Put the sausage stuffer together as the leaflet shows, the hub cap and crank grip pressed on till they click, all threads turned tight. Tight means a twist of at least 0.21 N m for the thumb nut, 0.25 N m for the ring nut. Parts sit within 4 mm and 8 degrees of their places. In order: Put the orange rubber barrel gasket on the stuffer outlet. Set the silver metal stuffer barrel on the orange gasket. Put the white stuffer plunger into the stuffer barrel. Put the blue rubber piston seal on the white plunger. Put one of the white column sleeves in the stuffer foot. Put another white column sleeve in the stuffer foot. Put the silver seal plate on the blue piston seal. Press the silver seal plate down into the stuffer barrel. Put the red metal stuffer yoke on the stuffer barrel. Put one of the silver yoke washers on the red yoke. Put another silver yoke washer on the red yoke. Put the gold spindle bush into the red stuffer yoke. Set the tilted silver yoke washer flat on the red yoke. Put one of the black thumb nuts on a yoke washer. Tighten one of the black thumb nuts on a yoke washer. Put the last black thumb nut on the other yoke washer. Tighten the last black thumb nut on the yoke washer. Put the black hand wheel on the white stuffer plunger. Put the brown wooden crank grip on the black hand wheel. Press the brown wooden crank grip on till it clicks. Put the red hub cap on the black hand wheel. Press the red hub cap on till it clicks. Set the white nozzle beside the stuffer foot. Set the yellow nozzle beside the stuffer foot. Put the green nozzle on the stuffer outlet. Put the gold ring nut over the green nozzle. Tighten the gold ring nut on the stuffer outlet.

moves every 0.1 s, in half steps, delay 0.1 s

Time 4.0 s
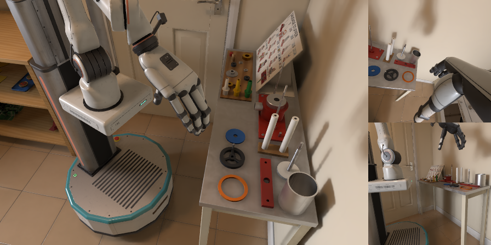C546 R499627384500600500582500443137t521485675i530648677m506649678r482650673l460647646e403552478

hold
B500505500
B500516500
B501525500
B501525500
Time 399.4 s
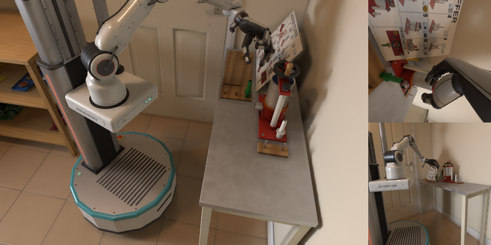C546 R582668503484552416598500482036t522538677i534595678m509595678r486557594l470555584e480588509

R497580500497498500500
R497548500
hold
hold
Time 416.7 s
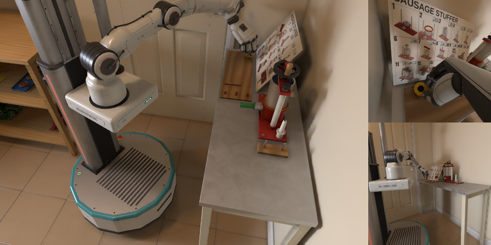C546 R594699589520596517564500423014t521548677i534585678m509581678r486557593l470555584e482621529

Rt500506500i500494500m500494500
Rt500505500i500494500m500495500
Rt500505500i500494500
R483494489500502503500t500505500i500495500
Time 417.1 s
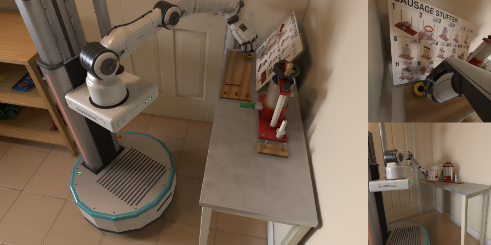C546 R594699589520596517564500423000t521555677i534577679m509574678r486557594l470555585e482621529

R462490477501506508500t500502499i500498499m500499499
R468490480502504507500t501510497i499494498m499495498r500501498l501501498
Rt502518493i498491496m499492495r500500496l501501496
Rt502520492i497490496m499491495r500500496
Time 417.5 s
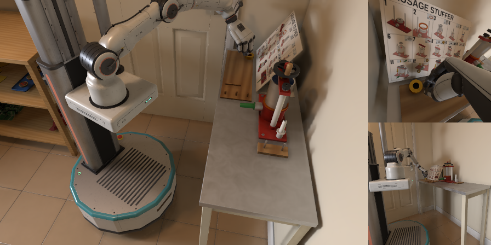C546 R589698586517597518562503422000t522559676i534573678m509572678r486557592l470556583e481612527

R498498499500500500500t501513496i498494498m500494497r500500497l501500497
R497488510505494494500t501504498i499501500m500502499l501500499
R497480526511486486500t500483501i502516502m500518501r500500502l500500502
R495482529515482481500t500469501i501534501m501534501r500500503
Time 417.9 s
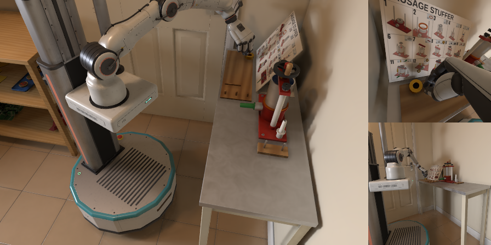C546 R590697588520596521565503424000t521560675i533574678m509574677r486557589l470556580e479607527

R493490525518482481500t500465501i501531500m500527501r500500503l500500503
R495498522518480481500i499520499m500519500r500500503l500500502
R500506520518478481500t500491500i499507499m499507500l500499502
R504518524516482482500m500504500
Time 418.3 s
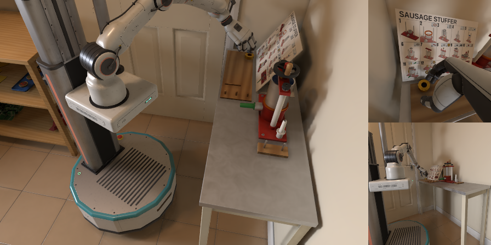C546 R590695594529589536576502435062t522525676i534608678m509607678r486557593l470556584e475596523

R506526528514486486500
R502520520510490490500
R501508506
hold
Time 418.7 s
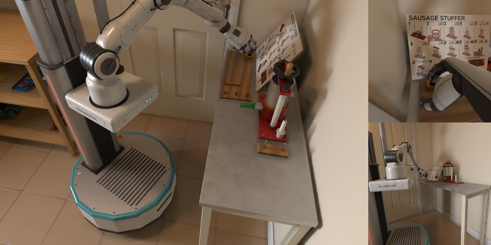C546 R591700600532583546582500442065t521523677i534609678m509609678r486557594l470555585e476597523

R498498499
hold
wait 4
R498510499
R498520499
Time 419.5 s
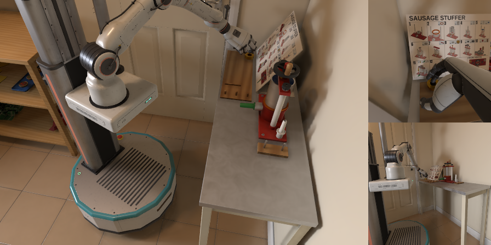C546 R591699600532582546582500442065t521523677i534609678m509609678r486557594l470555585e476598524

R500522500
R500514500
hold
hold
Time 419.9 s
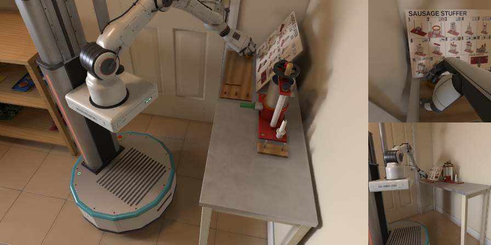C546 R591704600532583546582500442065t521523677i534609678m509609678r486557594l470555585e477600524

hold
R488500499
R480502500
R472502501
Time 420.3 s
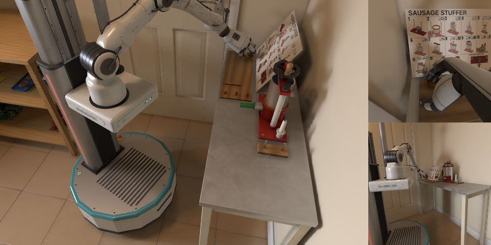C546 R590704600532582546582500442065t521523677i534609678m509610678r486557594l470555585e476599524

R466502501
R462502500m499498500
R464500500
R477500500m499497500
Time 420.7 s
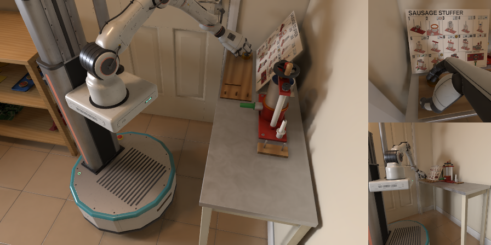C546 R583704600533582546582500442066t521523677i534609678m509611678r486557594l470555585e473595525

hold
hold
Rm500498500
hold
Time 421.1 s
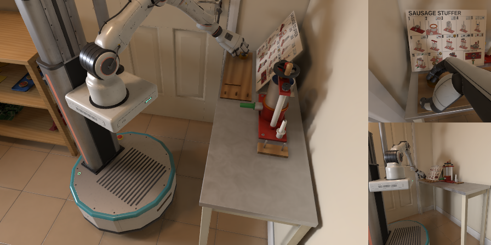C546 R581704601533582546582500442065t521523677i534609678m509609678r486557594l470555585e472595525

hold
hold
R500478497m499500500
R502458497499498502500
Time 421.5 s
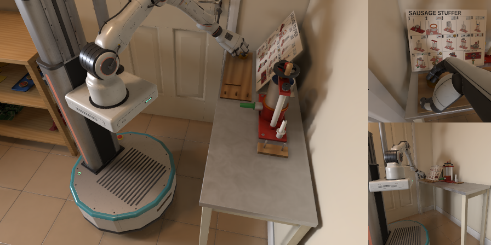C546 R581704600533583546582500442064t521523677i534609678m509608678r486557594l470555585e472594525

R507454495492488504500m500501500
R512470491485478506500
R516480490482472506500
R514484488482472506500
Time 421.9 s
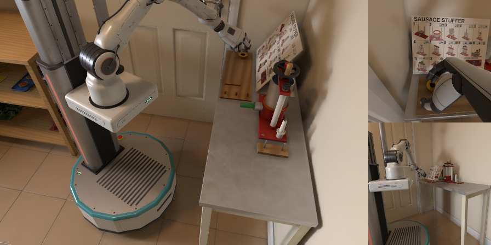C546 R583697599525587542588498452065t521523677i534609678m509609678r486557594l470555585e473590521

R512484491483470505500
R512488491483470505500
R512492491481470505500
R512496491482472506500
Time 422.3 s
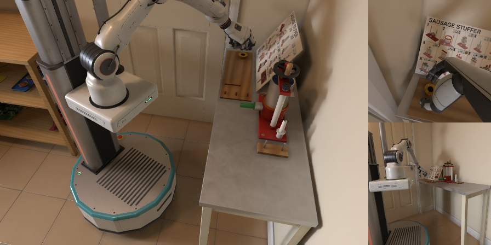C546 R585695597513593534596497473065t521523677i534609678m509609678r486557594l470555585e475590518

R516500490482472506500
R517502488483472505500
R520512485485476503500
R520518485490482503500
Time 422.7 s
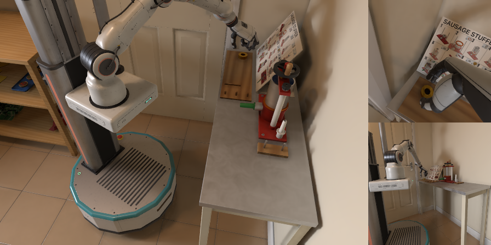C546 R588696595503597523600499494065t521523677i534609678m509609678r486557594l470555585e479594517

R512514491496490502500
R504502495498498499500
hold
hold
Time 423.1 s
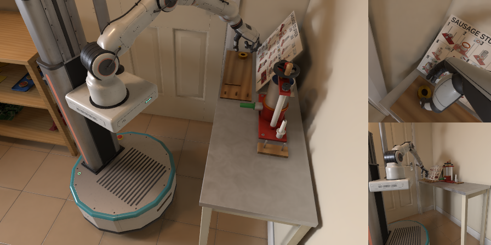C546 R590698593500598519600500500065t521523677i534609678m509609678r486557594l470555585e481596517

R498516499500500500500
R498532499
R497538498
R497528500
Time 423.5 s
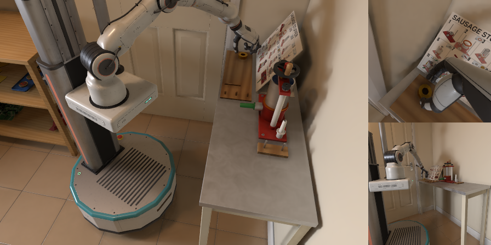C546 R590703593500598519600500500065t521523677i534609678m509609678r486557594l470555585e482599518

R496522499
R498516499
R498506499
R497506498m500502501
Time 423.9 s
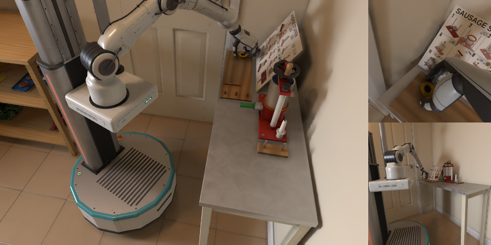C546 R590707593501598519600499500064t521523677i534609678m509607677r486557594l470555585e483600518

hold
hold
R497502498m500503501
R497498498
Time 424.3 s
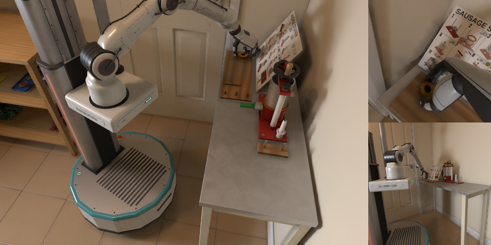C546 R590707593501598519600499500064t521523677i534609678m509608677r486557594l470555585e483600518

Rt500505500i500495500m500497501
hold
Rt500505500i500495500m500495500
Rt500504500i500495500m500495500
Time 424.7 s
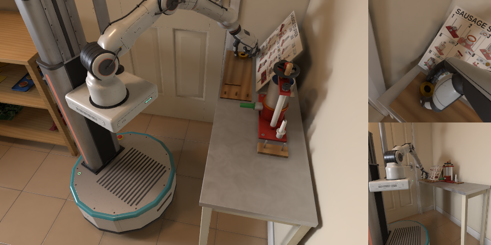C546 R590707593501598519600499500056t522528677i534604678m509605678r486557594l470555585e482600518

Rt500504500i500495500m500495500
Rt500499500i500495500m500495500
Ri500495500m500495500
Ri500501500m500495500
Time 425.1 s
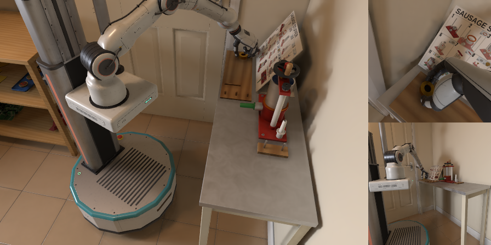C546 R590707593501598519600499500050t522528677i534598678m509600678r486557594l470555585e483600518

Ri500502500m500495500
Rt500502500i500499500m499500500
Rt500510499i499494499m500497499r500500498l500501498
Rt501519496i499490498m500493497r500500496l501500496
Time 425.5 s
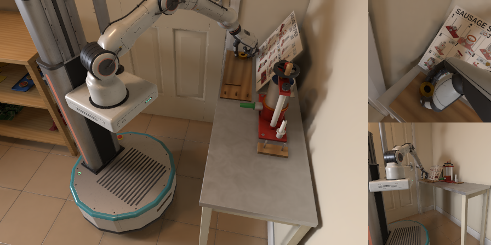C546 R590707593501598519600499500048t521529677i534598678m509598678r486557593l470555584e483600518

Rt502523495i499489498m500489497r500500496l501501496
Rr500500496l501501496
Rt501522495i498488497m499488496r500500496l501501496
Rr500500496
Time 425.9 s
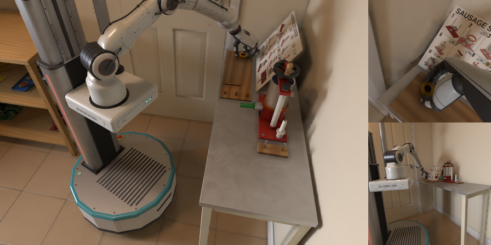C546 R590707593501598519600499500045t522531676i534597678m509598677r486557588l470557579e483600518

R498492499r500501496l500501497
R498476499m500489497r499501496l500501497
R498462499
R498458499r499501497l500501497
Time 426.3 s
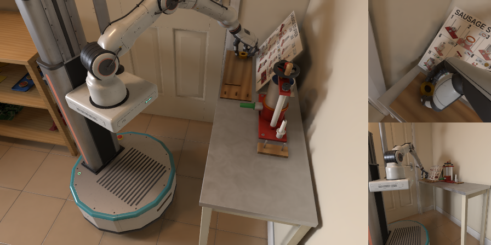C546 R590703593501598519600499500045t521531676i533596678m508597678r486557583l470558575e482598517

R498470499
hold
R498494499r500502498l500501499
hold
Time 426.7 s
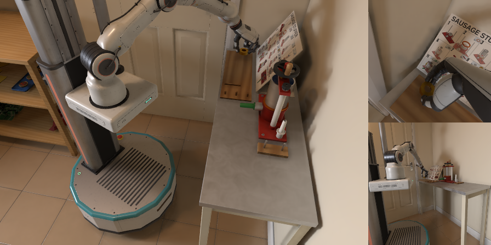C546 R590700593500598519600500500045t521531676i533596678m509597678r486559580l469559572e481597517

hold
R482492484503512512500r500502499
R463488466506526525500
R450484453507534533500
R441486446509536537500
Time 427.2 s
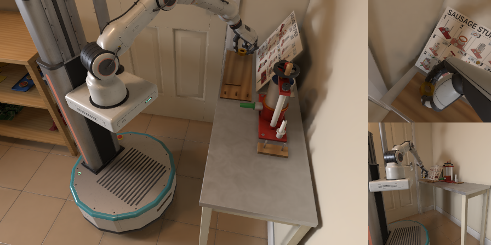C546 R585698588492597523599511487045t521531676i533596678m509598678r486561579l469560572e480593514

R437486440509538540500
R437486438508540542500
R436486439508540542500
R436488439508538542500
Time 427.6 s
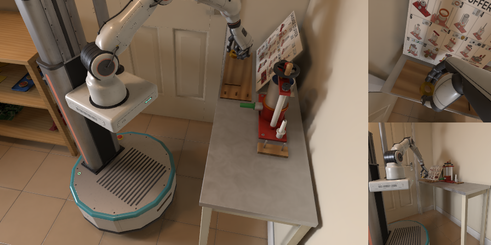C546 R571696576473590535583540461045t521531676i533596678m509598678r486561579l469560572e478585508

R437486440508538542500
R442486441509538540500
R443488443509540540500
R446488445511538541500
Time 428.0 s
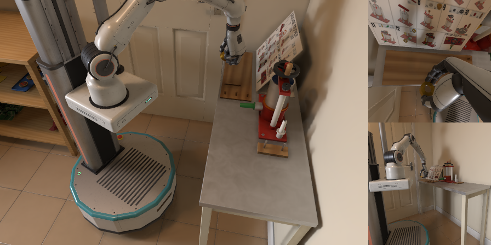C546 R559693566463579549558561446045t521531676i533596678m509598678r486561579l469560572e477580502

R450488448512538540500
R451488449512540540500
R455488454512538540500
R459488455513538538500
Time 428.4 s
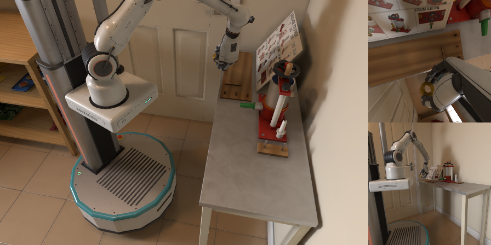C546 R547690555461560570515579440045t521531676i533596678m509598678r486561579l469560572e478576492

R461490456513540538500
R462490457516540538500
R465490460516540538500
R468492460517540536500
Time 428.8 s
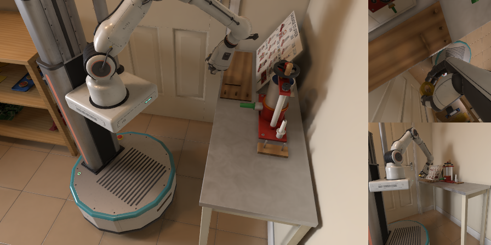C546 R540687547471542586476584451045t521531676i533596678m509598678r486561579l469560572e478574484

R470492461517540536500
R471492462518540535500
R474492462517542534500
R477494461518542532500
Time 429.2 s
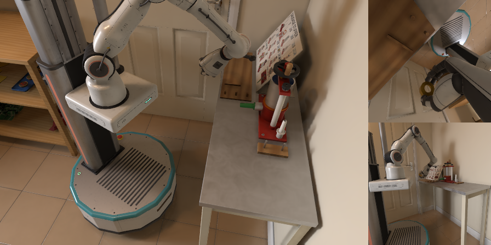C546 R535684540491525596442577475045t521531676i533597678m509598678r486561579l469560572e477572475

R478496463519542530500
R481498462519540530500
R484498462521542529500
R488500460522542527500
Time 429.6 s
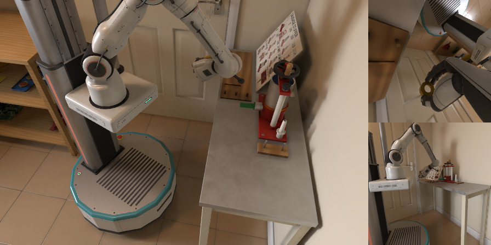C546 R533683531519512597422562507045t521531676i533597678m509598678r486561579l469560572e477571467

R489502459522542527500
R492504455520544526500
R496506453521546525500
R499508453521544522500
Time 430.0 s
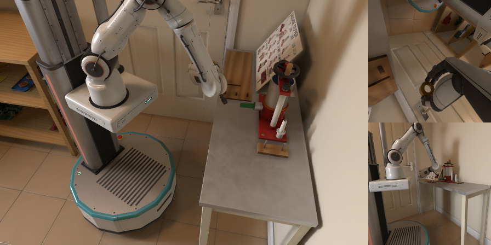C546 R533684522549505587420542543045t521531676i533597678m509598678r486561579l469560572e477572459

R504512450521546522500
R508514448521546522500
R512516443521546519500
R516518441521548519500
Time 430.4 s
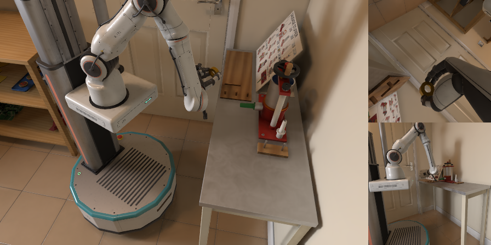C546 R537687509576503565436520574045t521531676i533596678m509598678r486561579l469560572e479576451

R519520441519548518500
R523524439518550516500
R528524438519552515500
R531526441517552514500
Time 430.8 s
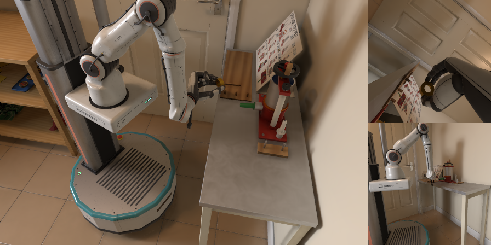C546 R543692494594507534466500594045t521531676i533596678m509597678r486561579l469560572e483581445

R536528442516552512500
R539528447517550511500
R543524458514546508500
R541520471509540507500
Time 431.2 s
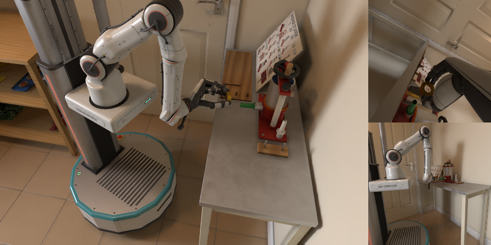C546 R552699479599514498504486599045t521531676i533596678m509597678r486561579l469560572e489587448

R524510486505524504500
R507500498502510501500
R500496503500502500500
hold
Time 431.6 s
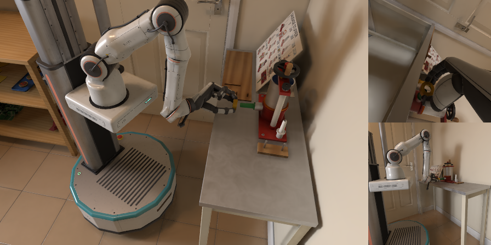C546 R557702476597518483520483596045t521531676i533596678m509597678r486561579l469560572e491588453

R499496502
hold
R499496502
hold
R499496502
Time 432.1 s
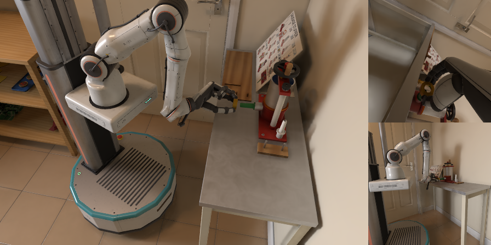C546 R557702476597517483520483596045t521531676i533596678m509597678r486561579l469560572e491588453

hold
hold
hold
R509500495501500496500
R523500490498498493500
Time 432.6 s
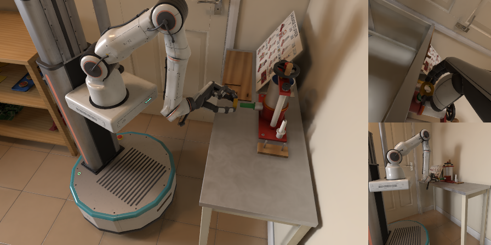C546 R557702476597517483520483596045t521531676i533596678m509597678r486561579l469560572e491589453

R534500489
R539496490500500497500
R540494491
R540494491
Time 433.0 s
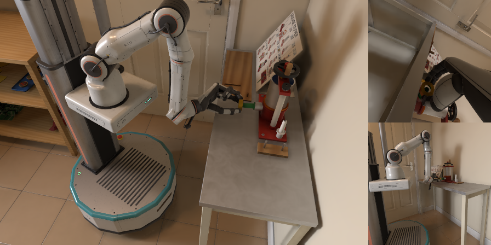C546 R565702474598514484519483597045t521531676i533596678m509597678r486561579l469560572e492590453

R540492491
R537492491
R522494495
hold
